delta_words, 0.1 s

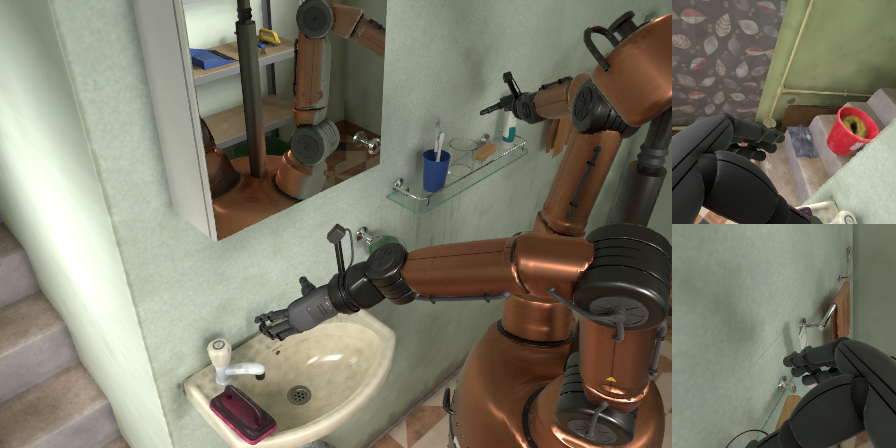R 405 612 1398, -63 51 59, 69 1 72, 81, tips 13 -10 103, 18 89 104, 3 90 105, -11 90 102. L -90 650 708, -51 48 71, 67 -30 68, 81, tips 13 10 103, 18 -89 104, 3 -89 105, -11 -90 102. Camera 1980, 0 57 82, 100 0 0

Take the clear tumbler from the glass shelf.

R down 20 L down 20 away 1
